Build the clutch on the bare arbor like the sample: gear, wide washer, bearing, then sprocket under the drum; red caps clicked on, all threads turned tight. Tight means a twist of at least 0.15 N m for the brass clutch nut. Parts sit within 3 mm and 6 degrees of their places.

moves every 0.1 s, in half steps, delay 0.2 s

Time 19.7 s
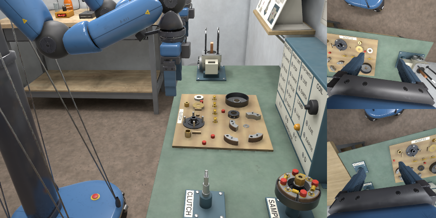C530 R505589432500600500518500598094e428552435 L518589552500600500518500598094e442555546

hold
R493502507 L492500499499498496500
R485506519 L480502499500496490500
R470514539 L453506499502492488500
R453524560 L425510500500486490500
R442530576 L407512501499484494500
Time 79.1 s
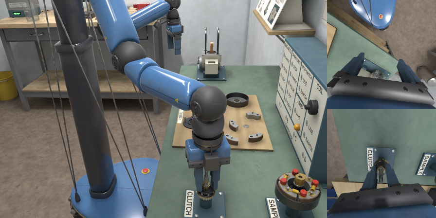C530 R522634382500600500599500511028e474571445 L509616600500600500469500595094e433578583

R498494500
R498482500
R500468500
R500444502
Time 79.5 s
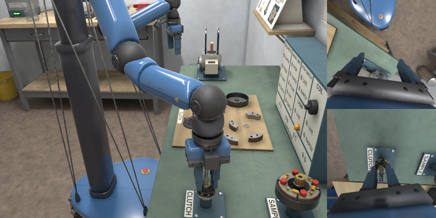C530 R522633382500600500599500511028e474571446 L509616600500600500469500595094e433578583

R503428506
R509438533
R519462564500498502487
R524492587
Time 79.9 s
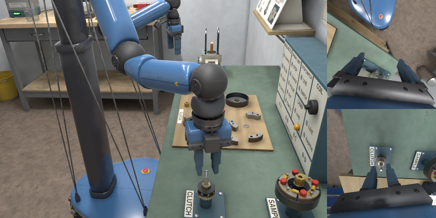C530 R522620383501600500599500511028e474571446 L509616600500600500469500595094e433578583

R528514597
R526528597
R526534595
R527538593
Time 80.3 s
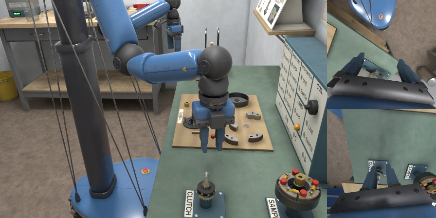C530 R528619402499600499599501512021e473575456 L509616600500600500469500595094e433578583

R527540591
R527538593
R528532595
R526524599
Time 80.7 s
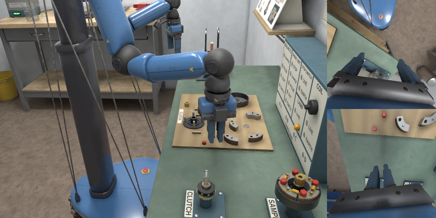C530 R534628423499600500599501512015e469579467 L509616600500600500469500595094e433578583

R528516599
R528510599
R528506599
R529504601
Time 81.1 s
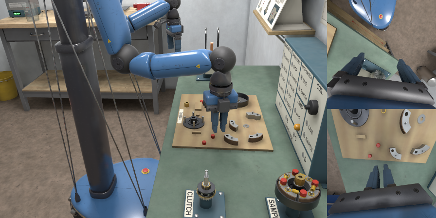C530 R540633445499600499599501512015e466581474 L509616600500600500469500595094e433578583

R529502601
R528502599
R528504599
R531504600
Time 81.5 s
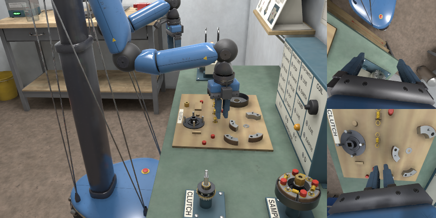C530 R546634467499600499599501512015e467581479 L509616600500600500469500595094e433578583

R531502600
R528502599
R528502599502498500500
R528502599
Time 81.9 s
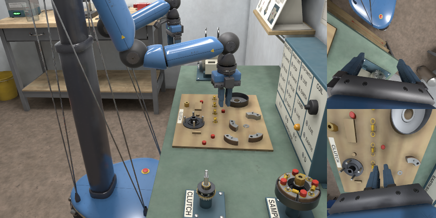C530 R553635490499600499599501512015e472579484 L509616600500600500469500595094e433578583

R528504597
R523508581
R518514562
R510518537
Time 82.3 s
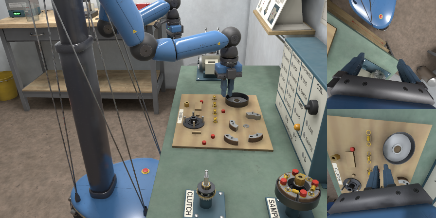C530 R559636511499600500599501513015e481576491 L509616600500600500469500595094e433578583

R505518515
R501512504
R500504500
hold
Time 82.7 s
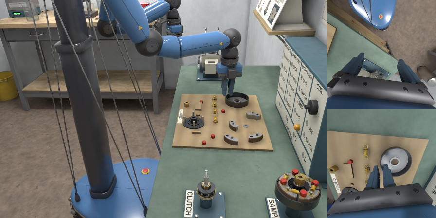C530 R561640518499600500599501513015e485574494 L509616600500600500469500595094e433578583

hold
hold
R498508498
R498520498
R498526498
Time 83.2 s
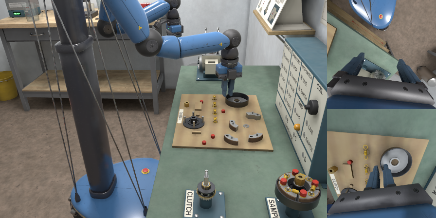C530 R561640518500600500599500513015e485574494 L509616600500600500469500595094e433578583

R500526500
R500522500
R500514500
hold
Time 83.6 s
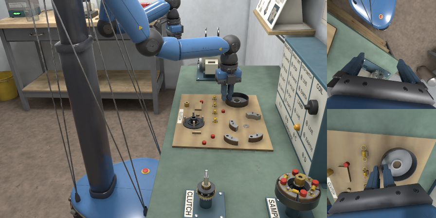C530 R560646518499600500599501513015e485574495 L509616600500600500469500595094e433578583

hold
R500500500500500500485
hold
hold
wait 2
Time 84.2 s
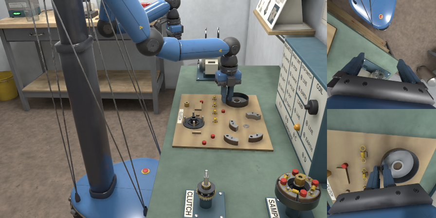C530 R560647518499600500599501513015e486573495 L509616600500600500469500595094e433578583

hold
hold
hold
R500484500
R498468498
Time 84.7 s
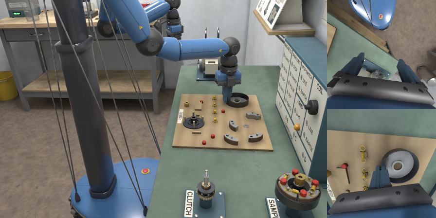C530 R560647518500600500599500513004e486573495 L509616600500600500469500595094e433578583

R496448490500500498500
R490436475
R479454445
R470480416
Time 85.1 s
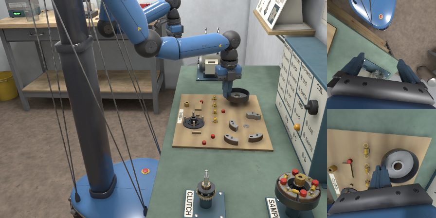C530 R560639517500600500599500513004e484574494 L509616600500600500469500595094e433578583

R464496403
R466498400
R466498400
R464496403
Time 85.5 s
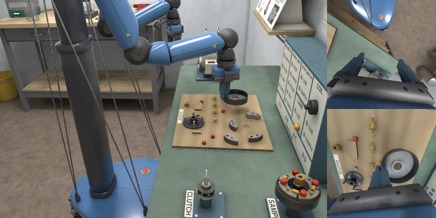C530 R553635498500600500599500513004e475578487 L509616600500600500469500595094e433578583

R464498403
R464498403
R464498403
R466496402
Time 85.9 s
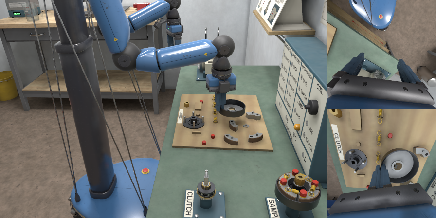C530 R545635476500600500599500513004e467581482 L509616600500600500469500595094e433578583

R466496402
R466496402
R464496403
R464492403
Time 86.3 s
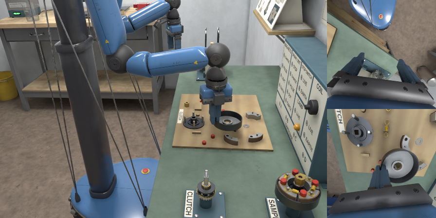C530 R537634454500600500599500513004e462582478 L509616600500600500469500595094e433578583

R466480404
R468468406
R471454409
R470446416
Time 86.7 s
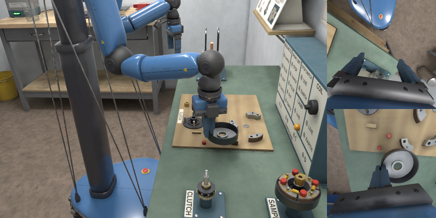C530 R529631433500600500599500513004e461582474 L509616600500600500469500595094e433578583

R472440417
R472442417
R469456412
R467472408
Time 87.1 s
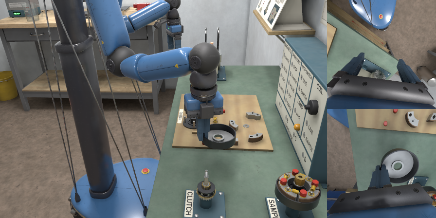C530 R523620414500600500599500513004e464580467 L509616600500600500469500595094e433578583

R466486406
R469494410
R473500423
R478502439
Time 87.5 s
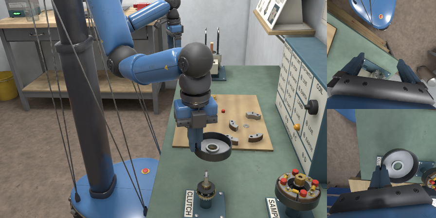C530 R515615393499600500599501513004e468577456 L509616600500600500469500595094e433578583

R485502458
R490500475
R496500488
hold
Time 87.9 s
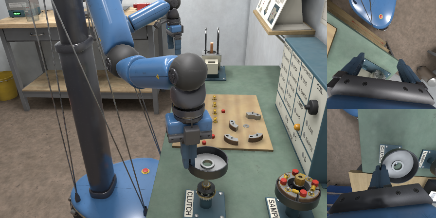C530 R511616381499600500599501513004e469573448 L509616599500600500469500595094e433578583

hold
hold
hold
R498508500
R498522502
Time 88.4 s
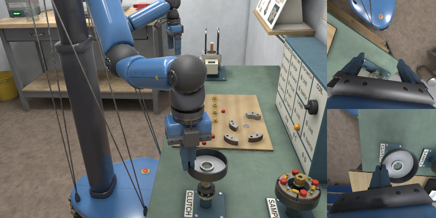C530 R511616380499600500599501513004e469573447 L509616600500600500469500595094e433578583

R500538502
R500546500500500498500
R500540500
R500528500
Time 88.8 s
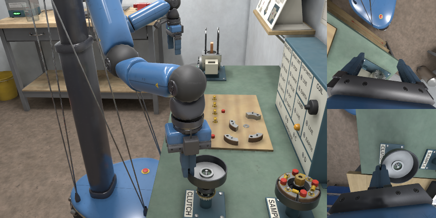C530 R511623380499600500599501513004e469573447 L509616600500600500469500595094e433578583

R500518500
R500512502
R500510502
R500508500
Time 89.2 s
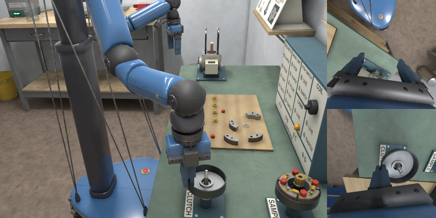C530 R511630380500600500599500513004e468574448 L509616599500600500469500595094e433578583

R500504500
hold
hold
R498500500500500500511
hold
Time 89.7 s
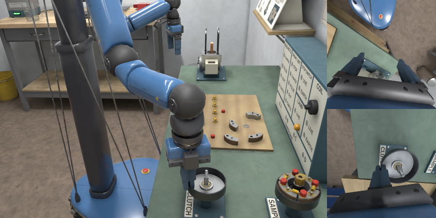C530 R511632380500600500599500513004e468574448 L509616600500600500469500595094e433578583

hold
hold
hold
hold
hold
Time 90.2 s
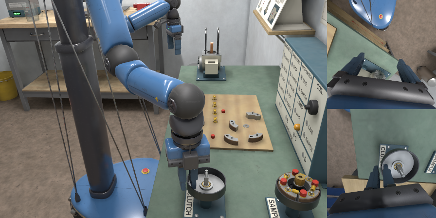C530 R510632380500600500599500513015e468574448 L509616600500600500469500595094e433578583

hold
R502484500
R500466500
R501440504
R502426514500498500500
R506448550500490500500
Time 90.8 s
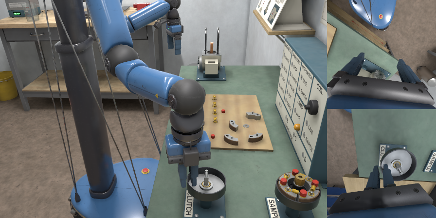C530 R511628380500600500599500513015e468574448 L509616600500600500469500595094e433578583

R510484586500484502519
R513510603502482502500
R513522607502482500500
R513532603500482500500
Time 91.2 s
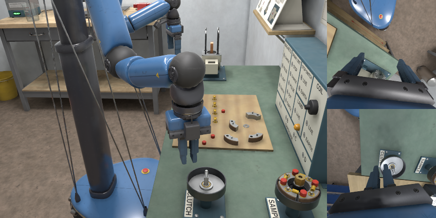C530 R512618390500600499598500519015e467576454 L509616599500600500469500595094e433578583

R512540599500482500500
R512542597502482500500
R512540597502482500500
R512534601502482500500
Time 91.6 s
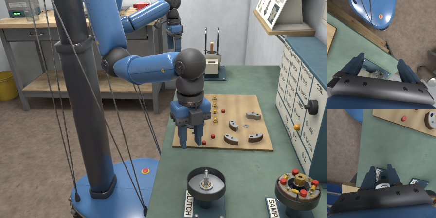C530 R515624414500600499594501533034e460581469 L509616600500600500469500595094e433578583

R513528603502482500500
R513520605500482500500
R513514605500482500500
R513508605502480498500
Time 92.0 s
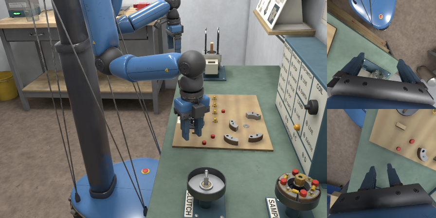C530 R517632436499600500589501546034e451583479 L509616600500600500469500595094e433578583

R513506605502480498500
R513506607502482500500
R513508603502482500500
R512512587502484500500
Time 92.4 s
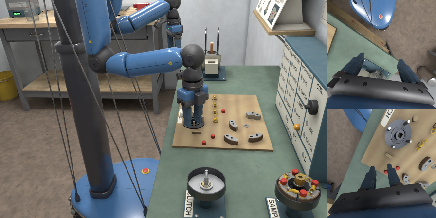C530 R520634459500600499581500558034e444583483 L509616600500600500469500595094e433578583

R511516569502488500500
R509520541502492500500
R503520518
R501512506
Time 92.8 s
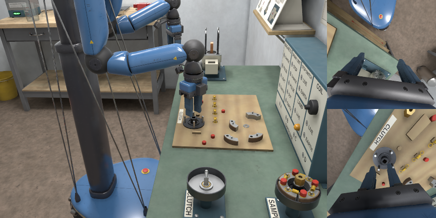C530 R522637479500600499574500568034e443583483 L509616600500600500469500595094e433578583

hold
hold
hold
hold
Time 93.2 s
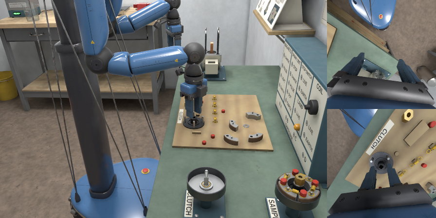C530 R523640481500600500573500569034e443583482 L509616600500600500469500595094e433578583

R500508500
R500518500
R498524500
R498524500
R500520500
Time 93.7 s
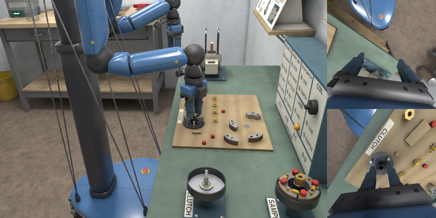C530 R523642481500600500573500569034e443583482 L509616600500600500469500595094e433578583

R500512500
R500506500
hold
hold
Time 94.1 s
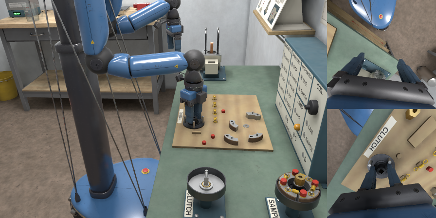C530 R523646481500600500573500569034e443583482 L509616600500600500469500595094e433578583

R500498500500500500479
hold
hold
hold
hold
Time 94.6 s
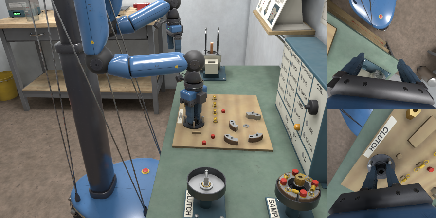C530 R523646481500600500573500569024e443583482 L509616600500600500469500595094e433578583

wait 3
R500486500
R502470498
R500448490
R500436474
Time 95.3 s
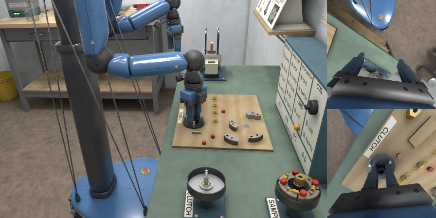C530 R523645481500600500573500569024e443583482 L509616600500600500469500595094e433578583

R499454441500502500500
R500480411
R499494397498502500500
R497496395498504500500
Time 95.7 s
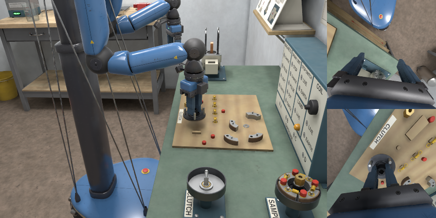C530 R523635475500600501573500568024e444583483 L509616600500600500469500595094e433578583

R497496397
R499492397498502500500
R499484397498502500500
R498474399498504500500
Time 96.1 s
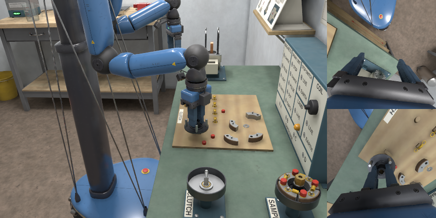C530 R523634452500600501574499567024e449583481 L509616600500600500469500595094e433578583

R498464401
R499456405500502500500
R499448409500502500500
R499446409
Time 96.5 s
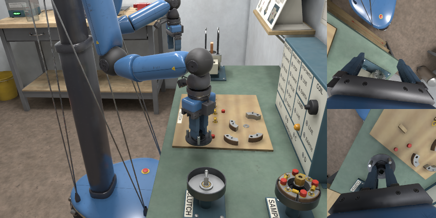C530 R522629429500600500576500565024e458582475 L509616600500600500469500595094e433578583

R499452407498502500500
R499460407498504500500
R499474405
R499488407500502500500
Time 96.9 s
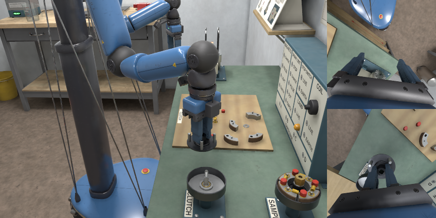C530 R522618409500600500577500564024e467579463 L509616600500600500469500595094e433578583

R499498419500502500500
R500502435
R499502456
R500500474
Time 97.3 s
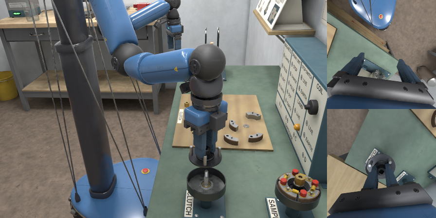C530 R522615389500600501578500563024e473573449 L509616599500600500469500595094e433578583

R500498488
R500498498
hold
hold
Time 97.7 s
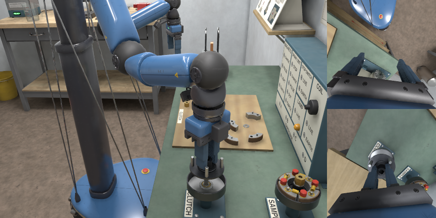C530 R522616381500600500578500563024e475570445 L509616599500600500469500595094e433578583

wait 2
R500510502
R500520502
R498526502
R500524500
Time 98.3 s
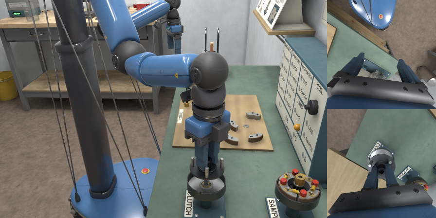C530 R522617382500600500578500562024e475570445 L509616600500600500469500595094e433578583

R500520500
R500514500
R498518500
R500526500
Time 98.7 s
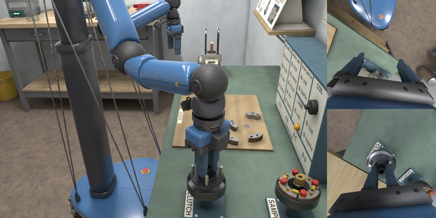C530 R522623382500600500578500563024e474571445 L509616600500600500469500595094e433578583

R500522500
R500514500
hold
hold
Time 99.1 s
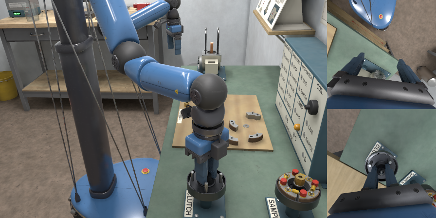C530 R522628382500600500578500563024e474571446 L509616600500600500469500595094e433578583

hold
hold
R500500500500500500511
hold
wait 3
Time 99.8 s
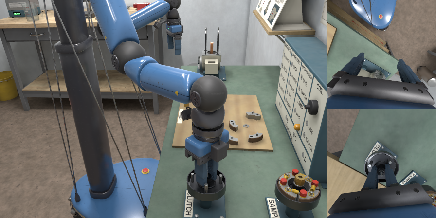C530 R522629382500600500578500563024e474571446 L509616600500600500469500595094e433578583

hold
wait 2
R500486502
R501468504
R506448511
